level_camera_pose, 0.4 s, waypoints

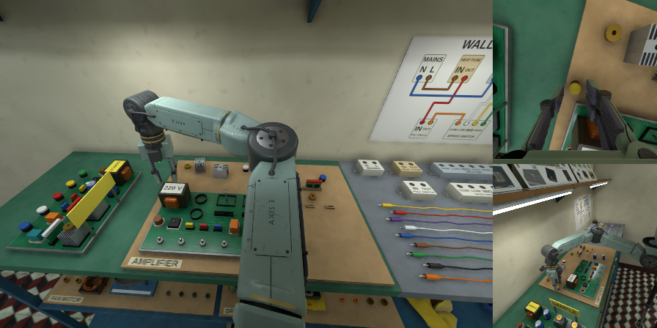R -267 450 503, 0 100 0, 98 0 20, 38. Base. Head 4 38. Camera 505, 0 62 79, 100 0 0
R433612376500600500598500520038 B500500500 E500500

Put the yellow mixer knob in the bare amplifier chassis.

R433617376500600500598500520010
